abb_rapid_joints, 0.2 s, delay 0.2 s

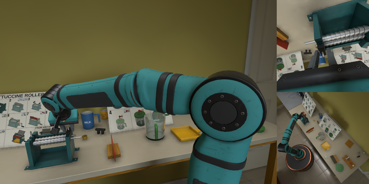R joints -29 -11 111 -29 57 57, 608 194 139, 56 -16 -81, 29 96 1, 26. Base. Camera -181 274 472, 84 -49 -23, -51 -86 -3
MoveAbsJ [-28.6,-11.0,110.9,-29.3,56.6,56.9], vmax, fine, tool0;
g_MoveTo 25.6;
Set_base [0.0,0.0,0.0];

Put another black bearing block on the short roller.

MoveAbsJ [-30.5,-12.7,109.0,-29.0,60.6,56.8], vmax, fine, tool0;
